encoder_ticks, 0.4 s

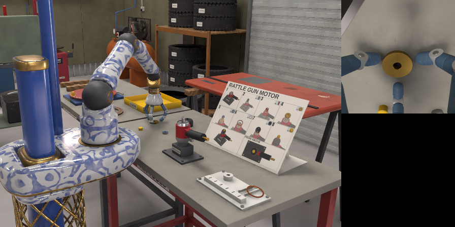R joints -43 57 -6 72 7 51 111, 504 365 13, -1 0 -100, 25 -97 0, 58, tips 0 -37 138, 32 18 138, -32 19 138. Torso joints 588. Base. Camera -423 -1263 637, 51 81 -30, 85 -53 0
1559,2699,1978,2869,2124,2632,3312,58,0,-37,138,32,18,138,-32,19,138,588,0,0,2048

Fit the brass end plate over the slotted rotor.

1559,2705,1979,2870,2125,2625,3311,58,0,-37,138,32,18,138,-32,19,138,588,0,0,2048
